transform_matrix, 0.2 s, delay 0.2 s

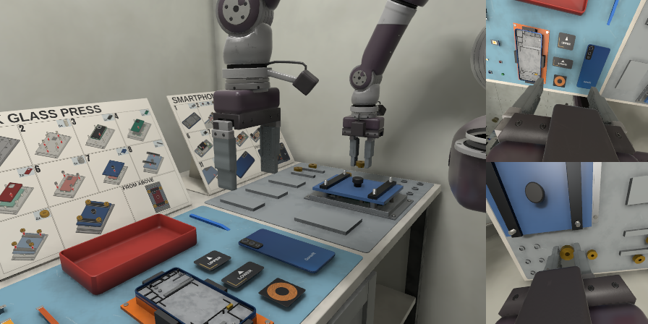R 414 -204 72, 1 0 -100, 100 8 1, 27. L 369 307 175, 1 0 -100, 2 -100 0, 88. Base. Camera 38 686 322, 65 -72 -25, -75 -66 -4
right matrix: -0.081 0.997 0.005 0.414 0.997 0.081 0.000 -0.204 0.000 0.005 -1.000 0.072; gripper: 0.027
left matrix: 1.000 0.019 0.009 0.369 0.019 -1.000 0.000 0.307 0.009 0.000 -1.000 0.175; gripper: 0.088
base: 0.000 0.000 0.000

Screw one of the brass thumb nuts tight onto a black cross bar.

right matrix: -0.715 0.700 0.007 0.427 0.700 0.715 0.003 -0.178 -0.003 0.007 -1.000 0.088; gripper: 0.016
left matrix: 1.000 0.020 0.011 0.369 0.020 -1.000 -0.002 0.307 0.011 0.002 -1.000 0.175
